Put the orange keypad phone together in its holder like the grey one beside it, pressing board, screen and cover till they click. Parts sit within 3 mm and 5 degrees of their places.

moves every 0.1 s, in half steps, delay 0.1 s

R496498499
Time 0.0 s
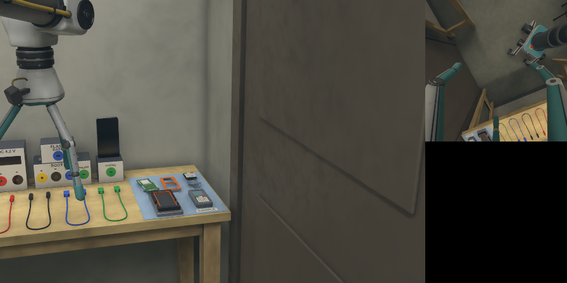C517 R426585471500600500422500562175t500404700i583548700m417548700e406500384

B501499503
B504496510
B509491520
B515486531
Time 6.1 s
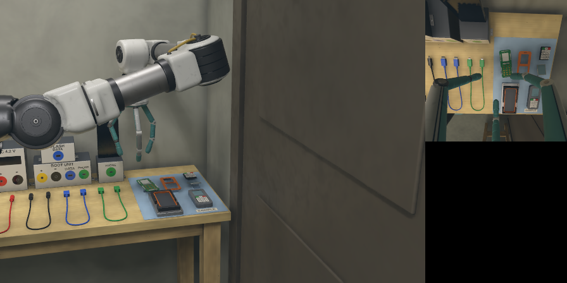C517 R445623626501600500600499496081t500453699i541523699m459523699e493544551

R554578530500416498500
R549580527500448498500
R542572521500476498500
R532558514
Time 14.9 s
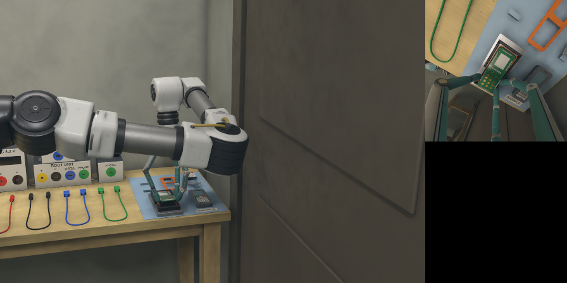C517 R472643597507599486594498533035t500455699i512508700m489507701e503586526

Rt500493500i503502499m497502499
Ri502501499m498501499
R498496500t500493500i503502499m498502499
Ri504502500m496502500
Rt500499500i504502500
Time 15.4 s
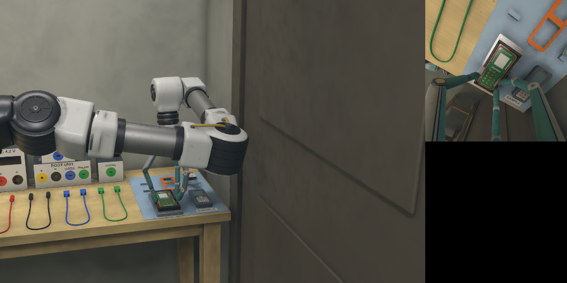C517 R472643597507599486594498533044t500448699i515509699m487509699e503586526

R499498498t500501500i504502500m496502500
Ri502501500m497501500
Rm498501500
Rt500501500
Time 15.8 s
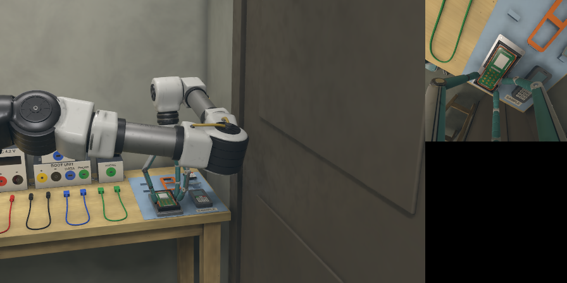C517 R472643597507599486594498533051t500448699i519511699m481511700e503586526

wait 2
R496488499502504500500t500505500i513507485m487507485
R496482501504510501500t500511495i508504470m492505470
R490482506506522500500t500512488i505502472m495503472
R485490511510534500500t500512478i496498485m504498485
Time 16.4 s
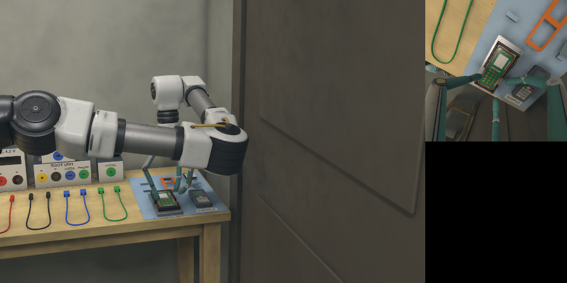C517 R472641597506599487596497528053t500460693i525514671m475515672e503586526

R475498516516556502500t500512474i492496496m508495496
R470502521522572503500t500511482i490494499m509495499
R470502521519572505500t500510492i496497499m505497499
R475504518515558506500t500509499i496498500m504498500
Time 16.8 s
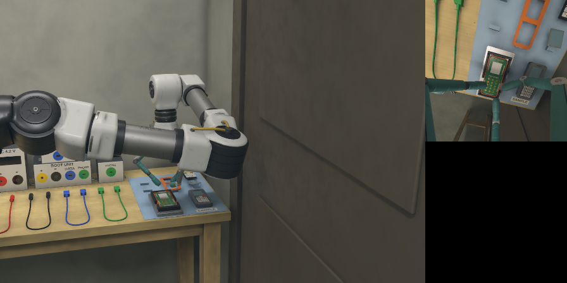C517 R467642601502600496600498492029t500475668i516509667m484510668e503589525

R483500512509536504500t500505500i498499500
Rt500505500m502499500
Rt500503498i497498498m503498498
Rt500509495i490494495m510494494
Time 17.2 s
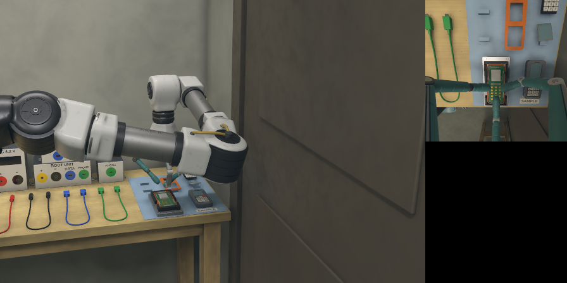C517 R465642603500600500597500477019t500483667i513508667m487508667e502590525

R499498498t500501500i499499500m502499500
Ri504502503m496502503
Rt500497503m494503503
hold
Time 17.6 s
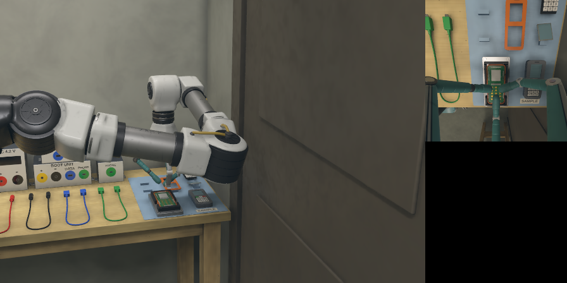C517 R465642603500600500597500477018t500484667i513508668m487507667e502590525

R499498498
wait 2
R499510498
R499524498
R499538498
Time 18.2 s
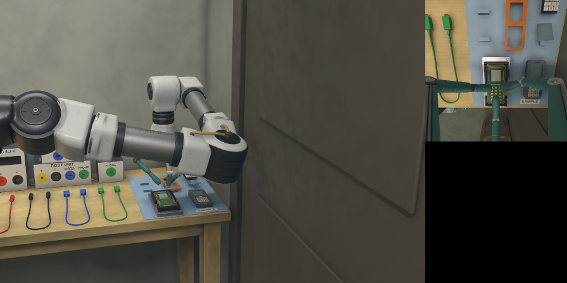C517 R465644603500600500597500477019t500484667i514508668m486508667e502590525

R499544498
R499540498
R499532498
R499524498
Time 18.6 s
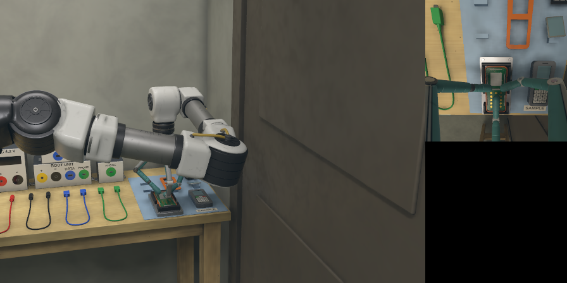C517 R465651603500600499597500477019t500484667i514508668m486508667e502592523

R499518498
R499516498e501498494
R499518498
R499522498500500500500
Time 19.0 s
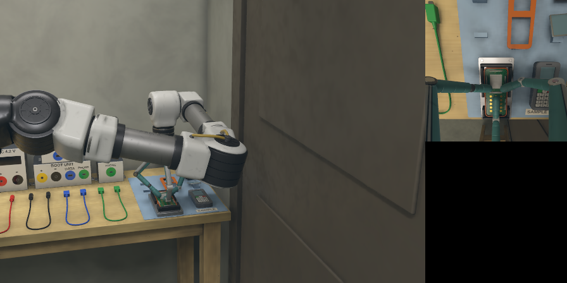C517 R465653603500600500597500477018t500485666i514509665m486508667e502592523

R499526496t500499502m500500501
R501526496t500499501m501500500
R501524496t500503499i496497500m505497498
R501514496t500507497i491494497m510494495
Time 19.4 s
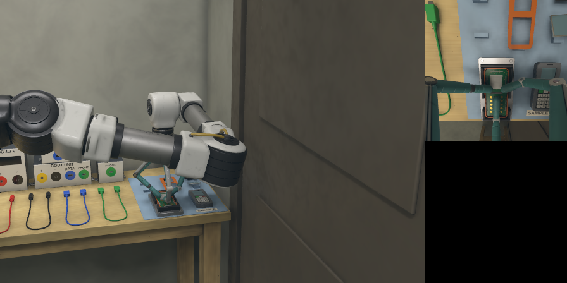C517 R465654604500600501597500477016t500486664i513509663m488507665e502592523

R501502496t500511494i487491494m514491492
R500480494t500508497i489493497m511494495
R499460498t500503500i496498501m507496499
R497458497t500501501i501501503m504498500
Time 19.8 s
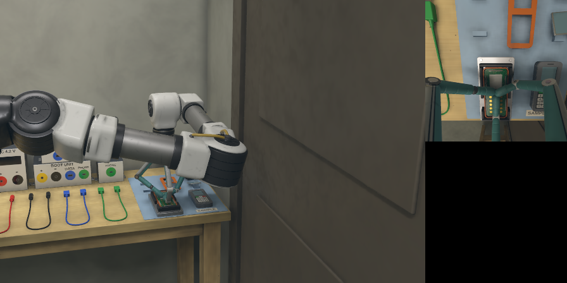C517 R465652603500600500597500477001t500492663i504502661m493504664e502592523

Rt500500502i503502503m503499500
Rt500499502i504502503m501500500
Rt500500501i502501502m502499500
R499496498t500495503i505503503m494503503
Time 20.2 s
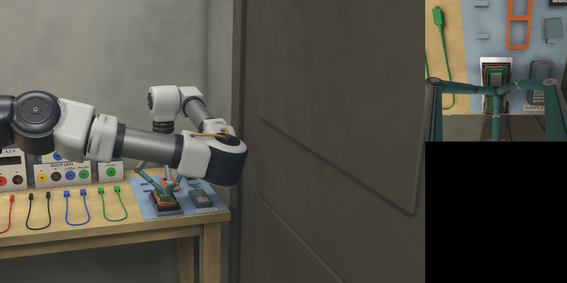C517 R465649603500600500597500477003t500492665i507504665m494504664e502591523

Rt500492502i506504502m492504503
Rm493504502
hold
R501494502t500496500i504502500m496502500
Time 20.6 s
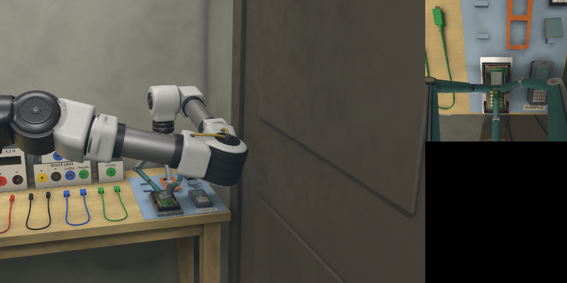C517 R465649603500600500597500477019t500484667i513508667m486508667e502591523

R504490509t500491500i508505500m492505500
R515486524497500497500t500489500i510505500m490506500
R524490543491498496500m493504500
R535494566481494493500
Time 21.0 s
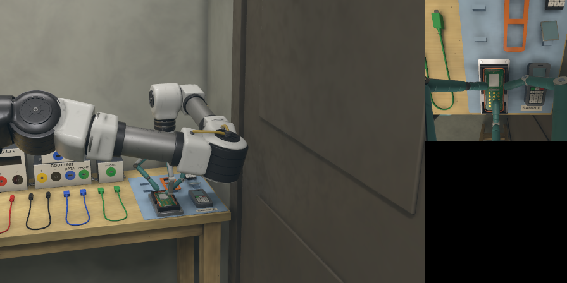C517 R467648607501600498597499477041t500473667i523513667m477514667e503587527

R547498586471490491500
R553498600466490487500
R559496603465490485500e429344670
R554496598470492486500e412388662
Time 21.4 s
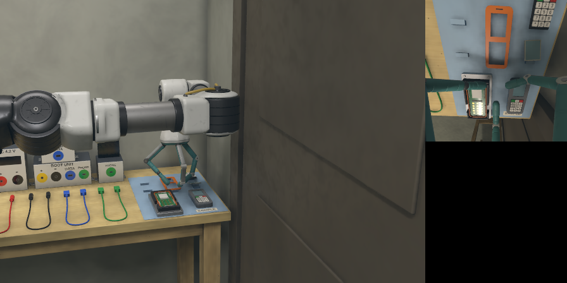C517 R476648621507598479598489484043t500472667i524513667m476514667e497562551

R547498586476492490500
R536502571485494494500
R530506555e437486577
R523512541e455496555
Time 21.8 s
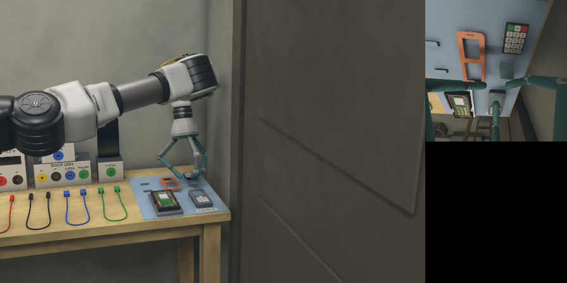C517 R483648634512594468598483489043t500472667i524513667m476514667e483554570

R519516530
R514514520
R508508510
R501502502
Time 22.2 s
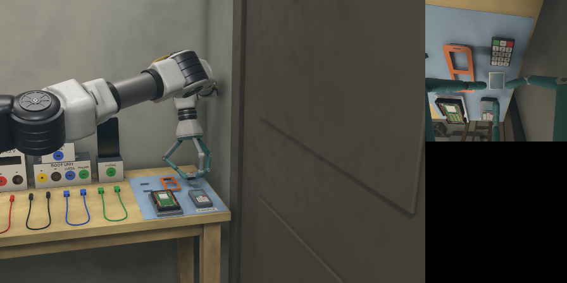C517 R486651639513594468598483489043t500472667i524513667m476514667e479554575

hold
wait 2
R499496496
hold
R500494494
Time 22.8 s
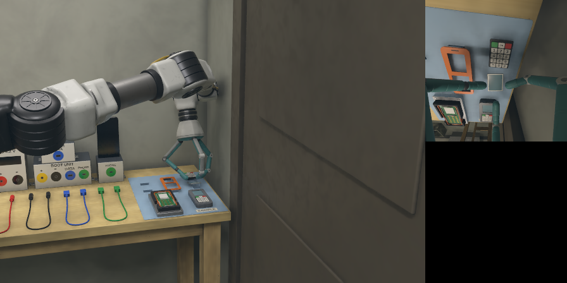C517 R486651639513594469598483489043t500472667i524513667m476514667e479554575

hold
hold
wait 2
R500500492498500500500
R500506490
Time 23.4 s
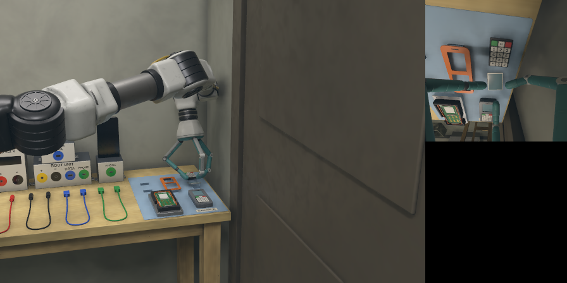C517 R486651638513594469598483489043t500472667i524513667m476514667e479554575

R500510490
R500512492
R498510493e492502508
R498506493e491500512
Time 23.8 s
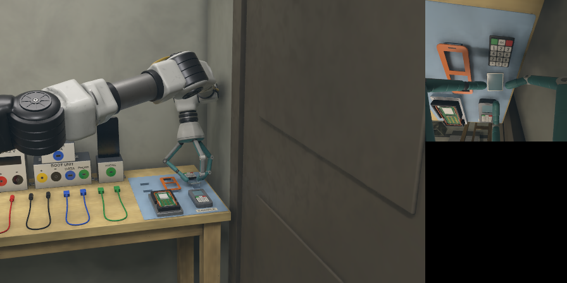C517 R487653637513594468598483489043t500472667i524513667m476514667e479554575

R497502497e489500510
R499498498e492502508
hold
hold
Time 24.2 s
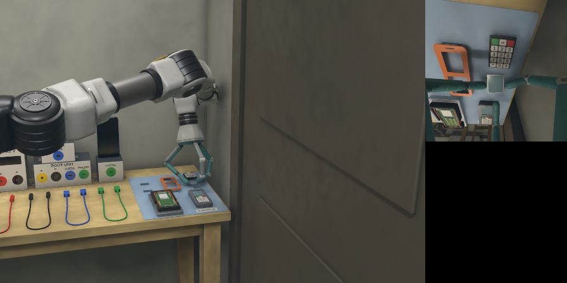C517 R487654637513594468598483489043t500472667i524513667m476514667e478553576

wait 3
Rt500502500i498499500m502499500
Rt500505500i496498500m504498500
Ri496498500m504498500
Rt500504500i496498500m504498500
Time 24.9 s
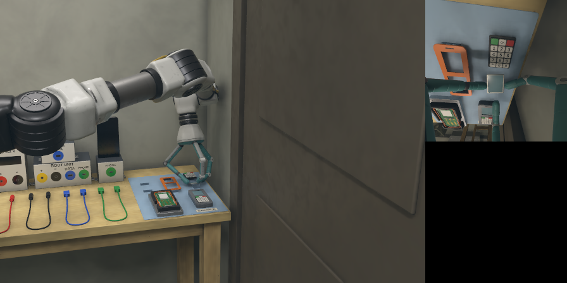C517 R487654637513594468598483489036t500475667i522512667m479512667e478553576

Rt500501499i498499499m502499499
Rt500502498i497498498m502499498
Rt500504499i496496498m503498499
Rt500504499
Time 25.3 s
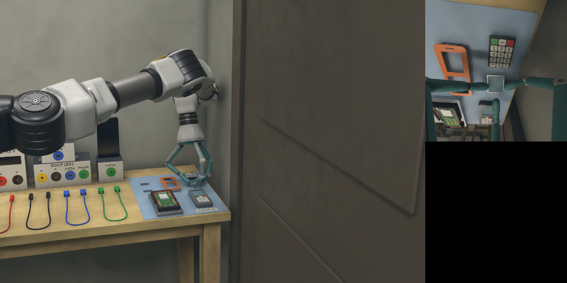C517 R487654637513594468598483489033t500476666i520513667m482511666e478553576

hold
hold
hold
hold
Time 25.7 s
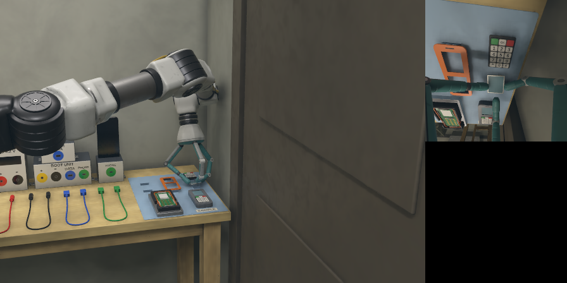C517 R487654637513594468598483489031t500477667i520513667m484509666e478553576

hold
R497498497
hold
hold
hold
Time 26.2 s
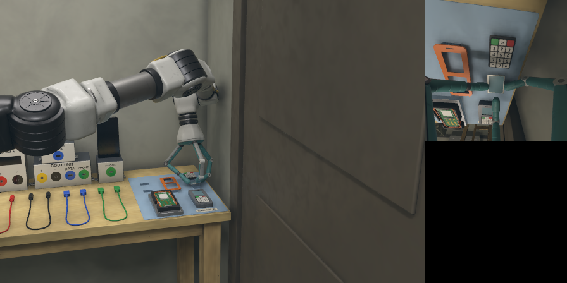C517 R486654637513594468598483489031t500477667i520513667m484509666e478553576

R499484496
R497472495
R494462490
R490464483
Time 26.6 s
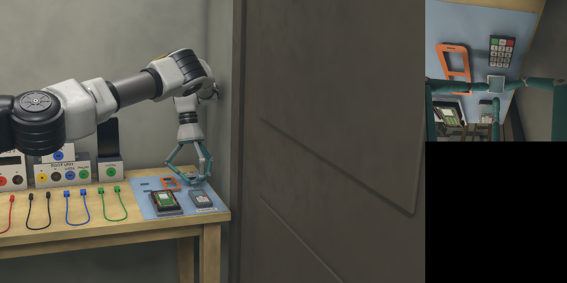C517 R486652637513594468598483489031t500477667i520513667m484509666e479552575

R484470475502502500500
R478476466
R469482451508504502500i497494498
R463486435512504503500
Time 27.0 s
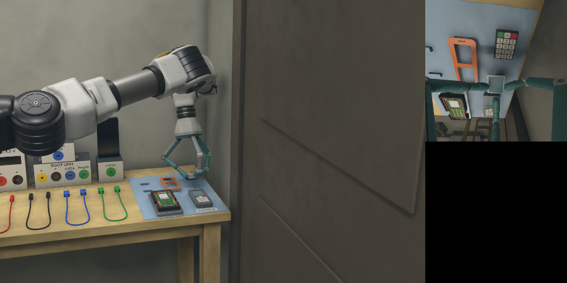C517 R484648633513594469598483488031t500477667i520513667m484509666e483550569

R454490419519508505500
R447490406525508508500
R440494403527510509500
R437494406526508511500e555704370
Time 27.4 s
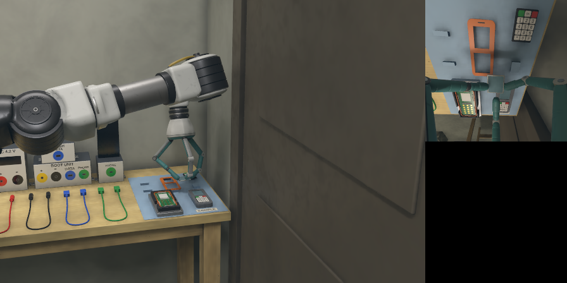C517 R477646621509597479598487483031t500477667i520513667m484509666e498563548

R444498420521508507500e522686403
R455502431513506505500e506626427
R467506444506504501500e502564451
R474512456502502500500e502528468
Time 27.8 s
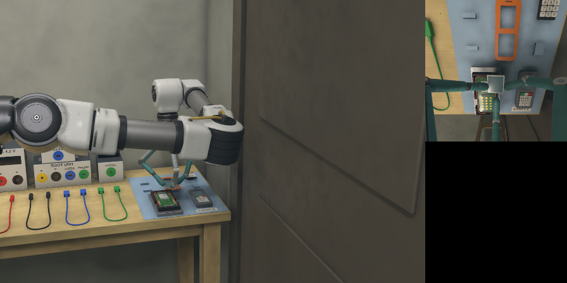C517 R468647609504600492597494478031t500477667i520513667m484509666e501589533

R483512471
hold
hold
hold
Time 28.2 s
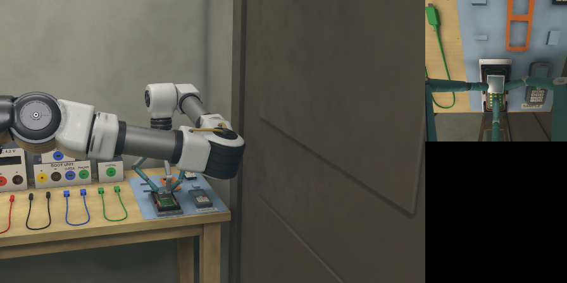C517 R465649604504600492597495477031t500477667i520513667m484509666e501590531

hold
R499498498
hold
R498500500
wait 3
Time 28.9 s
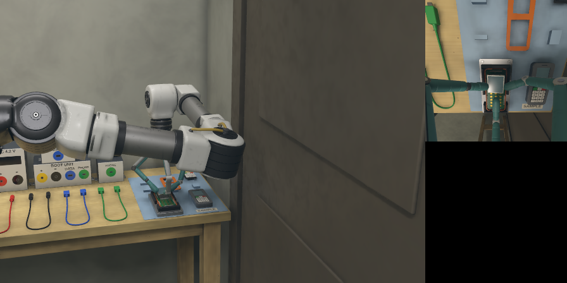C517 R465649604504600492597495477031t500477667i520513667m484509666e501590531

R498500500500498502500
R500502500497498503500
R500504500495498503500
R500504498495498503500
